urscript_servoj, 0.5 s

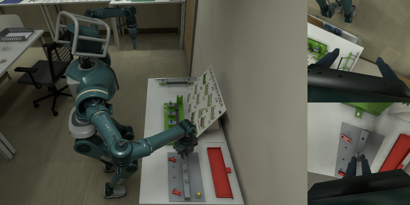R joints 93 73 -97 94 -90 85 -87, 446 -435 97, 1 0 -100, 95 30 1, 15. L joints 3 123 27 116 133 -98 36, 304 321 356, 0 0 -100, 0 100 0, 110. Torso joints 333. Base. Camera 217 -1004 1007, 11 73 -67, 98 -19 -4
servoj([1.6152, 1.2812, -1.6980, 1.6422, -1.5710, 1.4773, -1.5156]) # right
rq_move(220) # right
servoj([0.0564, 2.1520, 0.4663, 2.0186, 2.3263, -1.7174, 0.6322]) # left
rq_move(0) # left
set_torso([0.333])
set_base([0.000, 0.000, 0.0000])

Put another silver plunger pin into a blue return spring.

servoj([1.7239, 1.1221, -1.6793, 1.7857, -1.5066, 1.5826, -1.2171]) # right
rq_move(233) # right
servoj([0.0568, 2.1533, 0.4675, 2.0159, 2.3280, -1.7195, 0.6311]) # left
set_torso([0.332])
set_base([0.000, 0.000, -0.0001])
